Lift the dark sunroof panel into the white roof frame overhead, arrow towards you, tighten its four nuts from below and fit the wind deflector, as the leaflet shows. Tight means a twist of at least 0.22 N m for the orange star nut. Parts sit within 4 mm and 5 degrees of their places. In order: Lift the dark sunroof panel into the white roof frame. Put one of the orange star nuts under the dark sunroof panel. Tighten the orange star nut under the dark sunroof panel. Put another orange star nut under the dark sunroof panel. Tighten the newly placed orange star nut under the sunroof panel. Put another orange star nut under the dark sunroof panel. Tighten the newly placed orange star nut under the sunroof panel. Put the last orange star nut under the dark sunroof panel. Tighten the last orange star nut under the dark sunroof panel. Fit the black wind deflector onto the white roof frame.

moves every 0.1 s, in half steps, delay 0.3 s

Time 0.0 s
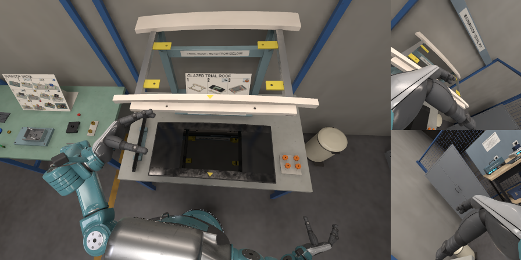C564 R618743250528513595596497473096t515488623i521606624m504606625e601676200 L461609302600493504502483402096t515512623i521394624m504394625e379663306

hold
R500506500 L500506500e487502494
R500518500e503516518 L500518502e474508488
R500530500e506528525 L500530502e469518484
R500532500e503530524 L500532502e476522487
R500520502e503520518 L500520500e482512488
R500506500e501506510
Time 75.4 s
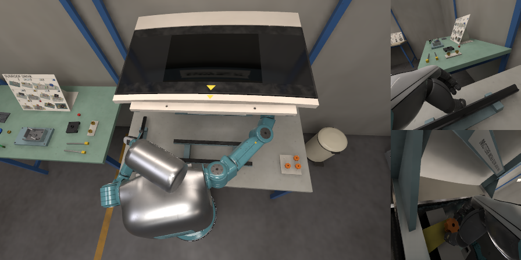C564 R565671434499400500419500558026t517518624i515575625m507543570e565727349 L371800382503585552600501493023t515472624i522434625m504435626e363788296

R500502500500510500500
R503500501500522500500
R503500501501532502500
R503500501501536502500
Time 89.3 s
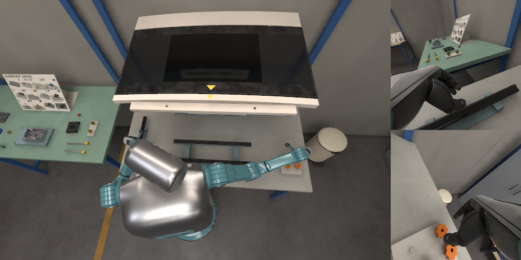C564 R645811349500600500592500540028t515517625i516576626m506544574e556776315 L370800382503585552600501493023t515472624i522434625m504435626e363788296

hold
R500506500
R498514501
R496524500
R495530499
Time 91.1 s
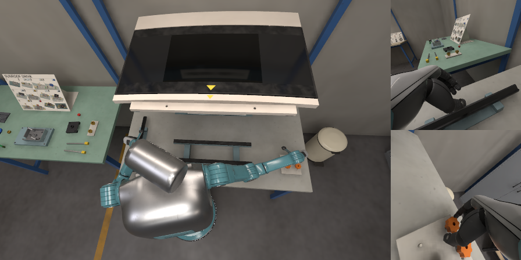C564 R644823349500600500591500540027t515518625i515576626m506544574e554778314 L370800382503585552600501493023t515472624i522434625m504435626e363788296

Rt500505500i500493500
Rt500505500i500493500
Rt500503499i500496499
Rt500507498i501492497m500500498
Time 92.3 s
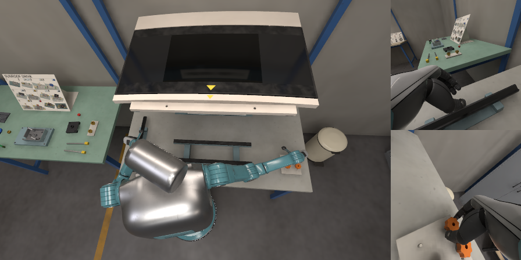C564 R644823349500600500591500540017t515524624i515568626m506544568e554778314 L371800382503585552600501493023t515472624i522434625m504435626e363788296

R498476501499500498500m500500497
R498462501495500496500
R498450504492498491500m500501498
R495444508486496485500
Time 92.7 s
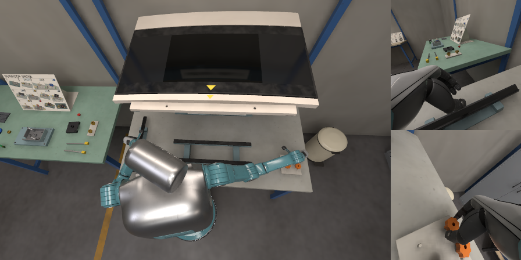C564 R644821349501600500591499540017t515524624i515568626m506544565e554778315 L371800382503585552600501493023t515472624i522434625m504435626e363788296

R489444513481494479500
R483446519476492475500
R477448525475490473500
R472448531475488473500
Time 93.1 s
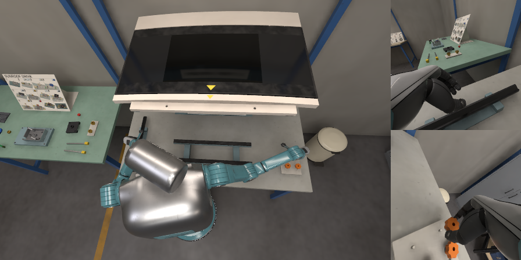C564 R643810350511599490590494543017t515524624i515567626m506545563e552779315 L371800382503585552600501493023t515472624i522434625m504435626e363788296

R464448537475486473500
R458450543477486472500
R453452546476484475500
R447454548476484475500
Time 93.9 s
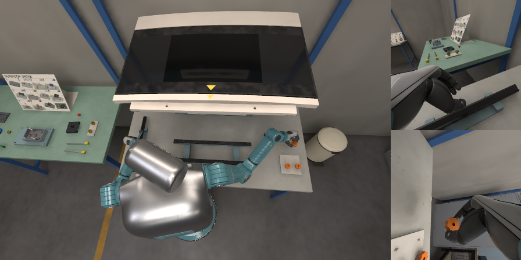C564 R628788365552578464574481565017t515524624i515567626m506545563e545784315 L371800382503585552600501493023t515472624i522434625m504435626e363788296

R418464550479480475500
R413464549479480475500
R410466548479480475500
R408468545478480474500
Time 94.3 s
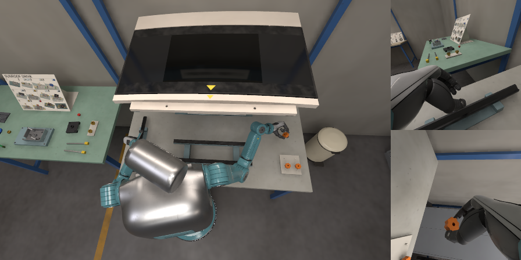C564 R613779376570560461560480577017t515524624i515567626m506545563e541786317 L371800382503585552600501493023t515472624i522434625m504435626e363788296

R406470541476480475500
R402468539479482475500
R400470536479482475500
R397470530478482474500
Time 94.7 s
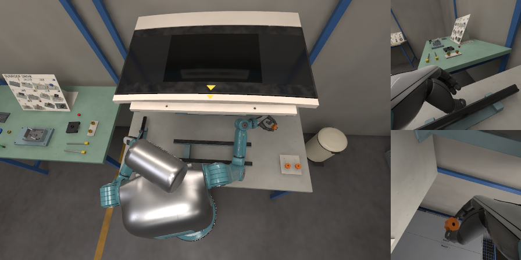C564 R594771386585539464545484588017t515524624i515567626m506545563e538787318 L371800382503585552600501493023t515472624i522434625m504435626e363788296

R398470528479480473500
R398470523479482473500
R398468520479482473500e483500519
R399466518481484472500
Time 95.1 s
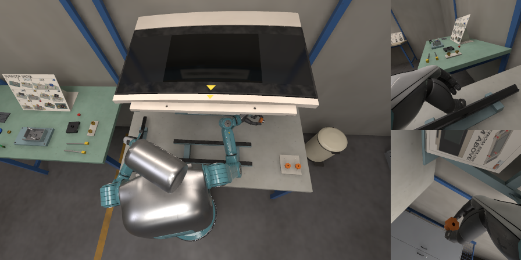C564 R573764393595517472529492595017t515524624i515567626m506545563e533788322 L370800382503585552600501493023t515472624i522434625m504435626e363788296

R401466514482484469500
R402466511482484469500
R402462507482486469500
R404462506483488468500
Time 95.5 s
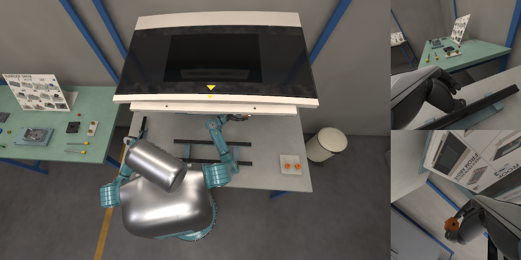C564 R551756398598494484517501599017t515524624i515567626m506545563e528788326 L371800382503585552600501493023t515472624i522434625m504435626e363788296

R404460503484488465500
R406456502484490465500
R407454499486490464500e473492525
R407452496488492463500
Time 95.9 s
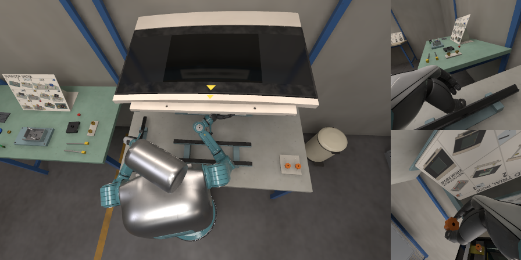C564 R531747400595469496508511599017t515524624i515567626m506545563e522788330 L370800382503585552600501493023t515472624i522434625m504435626e363788296

R409450495489494462500
R411448494489496462500
R412444492491498461500
R414442488494498462500
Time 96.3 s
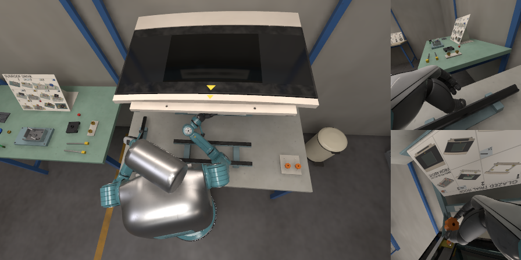C564 R511736400584446505506519598017t515524624i515567626m506545563e515786335 L371800382503585552600501493023t515472624i522434625m504435626e363788296

R416442487494500462500e469484525
R416440487496504461500e470480527
R417438486497504460500e467480526
R418436483498506462500e468480524
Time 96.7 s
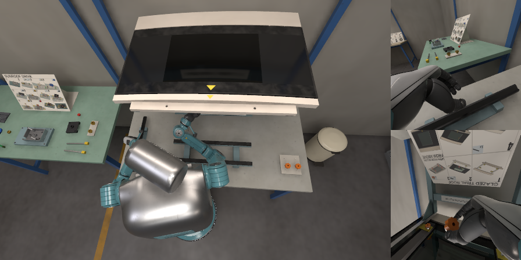C564 R491723398566426510511523597017t515524624i515567626m506545563e508784340 L370800382503585552600501493023t515472624i522434625m504435626e363788296

R419434480501508462500t500509498m500500499e466478525
R421432479503510461500e466476525
R422434478503512461500e468474524
R423432476504514463500e466472525
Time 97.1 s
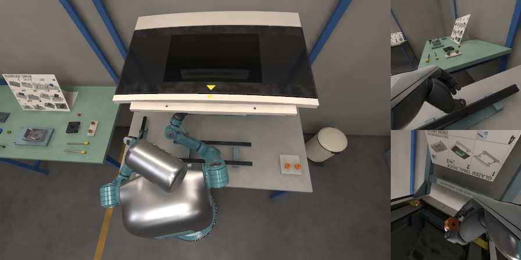C564 R473709395544410509522520596017t515524624i515567626m506545563e500779345 L371800382503585552600501493023t515472624i522434625m504435626e363788296

R426432474505514465500e468470524
R428432473505514465500e475460533
R437434476505514469500e484452540
R452438482505512476500e490446543
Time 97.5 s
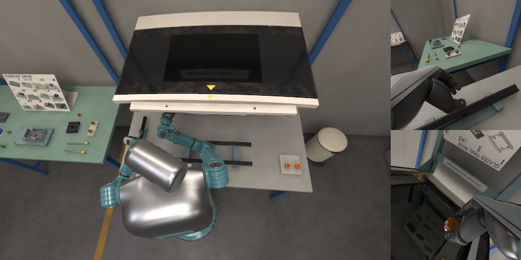C564 R456694390519402504535510593017t515524624i515567626m506545562e493773350 L370801382503585552600501493023t515472624i522434625m504435626e363788296

R470446488503508485500e494452536
R484454493502504492500e493466523
R494466497e495478515
R498478501e500482512
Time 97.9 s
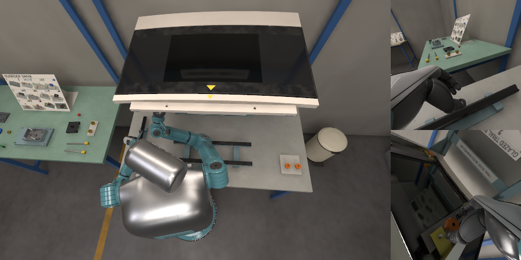C564 R444681386502400500544501590017t515524624i515567626m506545562e490763358 L370800382503585552600501493023t515472624i522434625m504435626e363788296

R500488500499500498500e503488510
Re505494504
hold
hold
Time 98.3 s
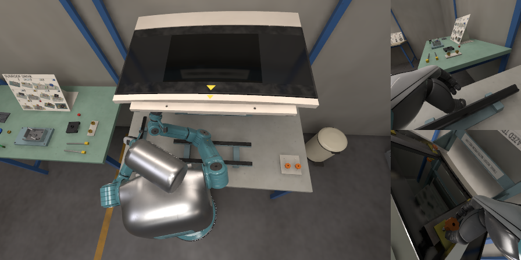C564 R443676385500400500544500590017t515524624i515567626m506545562e489759361 L370800382503585552600501493023t515472624i522434625m504435626e363788296

hold
R501498502
R502496503
R502494503
R502496503
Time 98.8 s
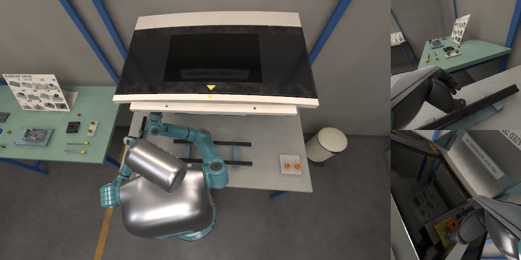C564 R443676385500400500544500590017t515524624i515567626m506545562e490759361 L370800382503585552600501493023t515472624i522434625m504435626e363788296

hold
hold
hold
R500498500
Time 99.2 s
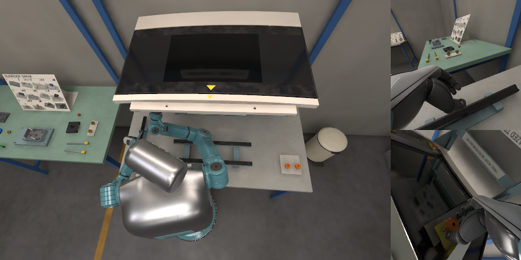C564 R444675386500400500544500590017t515524624i515567626m506545562e490758361 L370800382503585552600501493023t515472624i522434625m504435626e363788296

R498496501
R497492499
R499490498
R500490500
R500490500e501486509
R500490500e503482512
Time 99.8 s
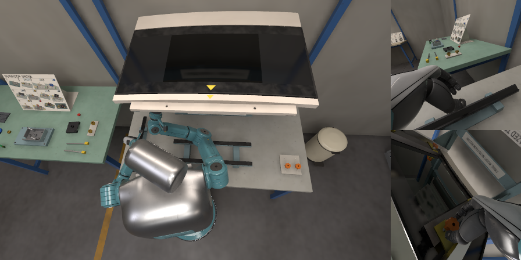C564 R443674386500400500544500590017t515524624i515567626m506545562e489757362 L370800382503585552600501493023t515472624i522434625m504435626e363788296

R500488500e505480513
R500490500e503484510
R500492500
R500494500500492500500
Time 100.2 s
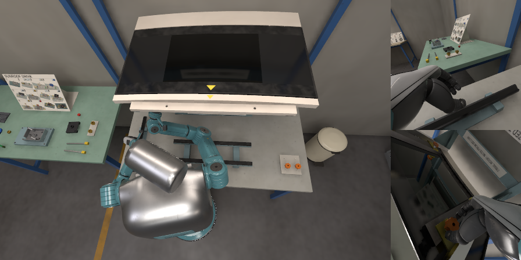C564 R443672386500400500544500590017t515524624i515567626m506545562e490754364 L370801382503585552600501493023t515472624i522434625m504435626e363788296

R500500500500500500500
hold
hold
hold
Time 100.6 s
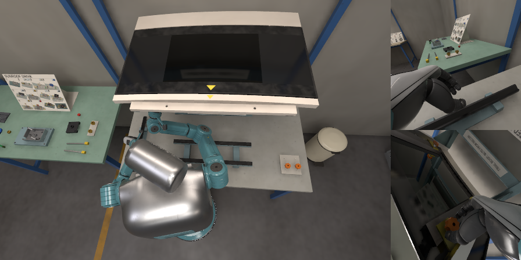C564 R444671386500400500542500591017t514523624i515567625m506545562e490754364 L370800382503585552600501493023t515472624i522434625m504435626e363788296

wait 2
R499498498500484500500
R499498498500468500500
R500500500500462500500
R500500500500462500500
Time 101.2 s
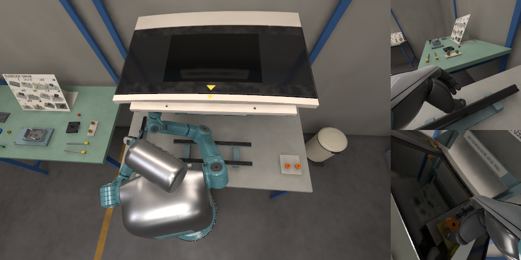C564 R444671386500400500543500590017t514523624i515567625m506545562e491754364 L370800382503585552600501493023t515472624i522434625m504435626e363788296

R497498499500462500500
R497498499500462500500
R499500498500462500500e534500506
R500500500502464499500
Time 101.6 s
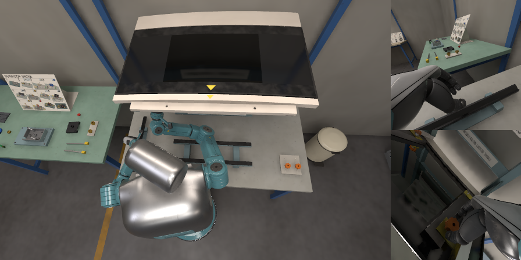C564 R444671386500400500518500598017t514523624i515567625m506545562e496756364 L370800382503585552600501493023t515472624i522434625m504435626e363788296

R500498500502478499500
hold
hold
Rt502507499i501493499
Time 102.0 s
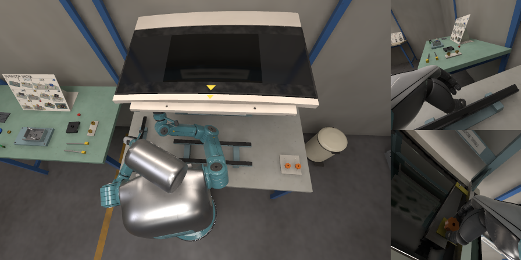C564 R443671386500400500491500600017t514523624i515567626m506545562e502756365 L371800382503585552600501493023t515472624i522434625m504435626e363788296

Rt500502500i500498500
Rt500499500i500501500
Rt500499500i500501500
Rt500498500i500502500
Rt500498500i500502500
Rt500496500i500504500
Rt500498500i500504500m500499503
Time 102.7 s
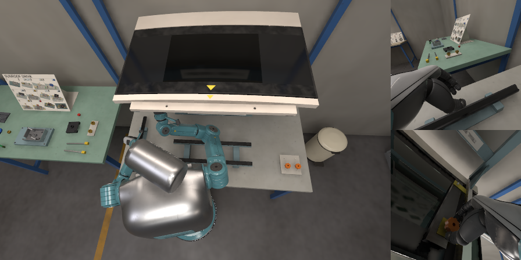C564 R443671386500400500491500600021t514521624i515570626m506545562e502756365 L370800382503585552600501493023t515472624i522434625m504435626e363788296

Rt501500500m500499507
Rm500499508
R501502497500496500500m500500506
R502502483500484500500m500500505
R500500468498474501500t501500500m500500502
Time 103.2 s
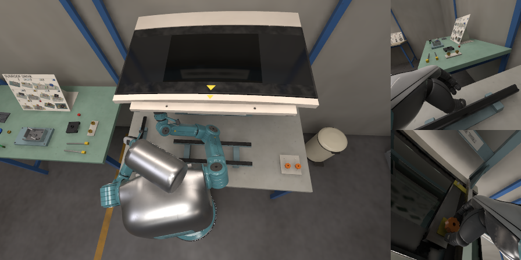C564 R443671386500400500491500600024t514519624i515574626m506544567e502756365 L370800382503585552600501493023t515472624i522434625m504435626e363788296

R482500462498480501500m500500502
R461498469502490499500i501495499
R458498515i501490499
R477498564
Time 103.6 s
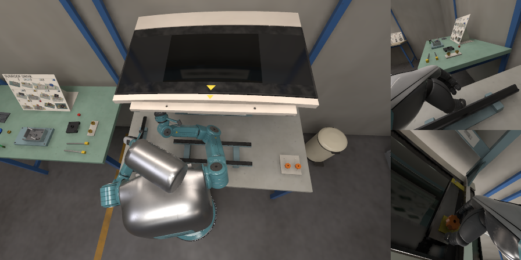C564 R443672382500400501479501598027t515520624i515580626m506543573e502757364 L371801382503585552600501493023t515472624i522434625m504435626e363788296

R517500564i500499500
R545502534i500501500
R559500521e559500505
R564500523t508504500e559498502
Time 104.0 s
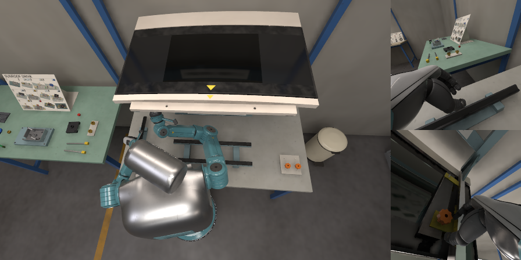C564 R437671388500400500476500597023t515520624i515572625m506543574e501755365 L370800382503585552600501493023t515472624i522434625m504435626e363788296

R555502486t512510500e540506497
R527502443t509513500e509514492
R484498437t501503500e474510495
R454498465t498499500e448500498
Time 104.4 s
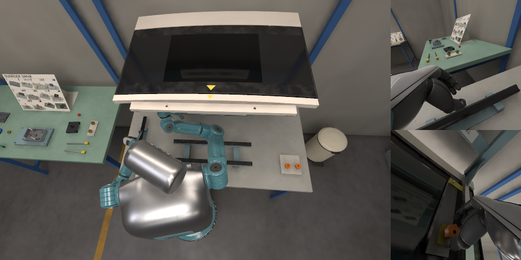C564 R448671391500400500477500597028t513515624i515573625m506543574e512756365 L371800382503585552600501493023t515472624i522434625m504435626e363788296

R440500477e439496499
R432498475
R448498510i498489499
R478500562
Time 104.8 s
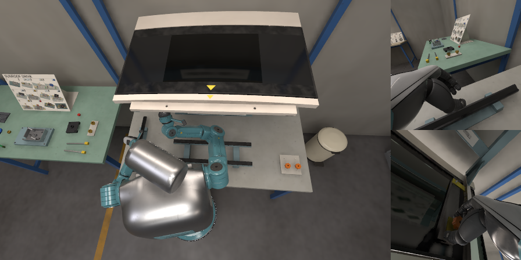C564 R446671382500400501477501597026t516521624i517581626m506543574e504757365 L371800382503585552600501493023t515472624i522434625m504435626e363788296

R518502566i500499500
R546500535i500501500
R558498519
R566500522e559498502
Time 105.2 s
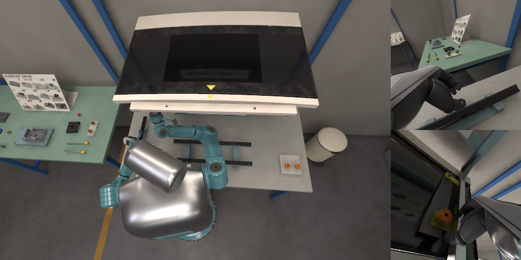C564 R437671388500400500477500597023t516520624i515572625m506543574e501755365 L370800382503585552600501493023t515472624i522434625m504435626e363788296

R553502487t511509500e541504499
R525500444t508512500e510512494
R483498436t502504500e474510495
R454498462t498500500e450500497
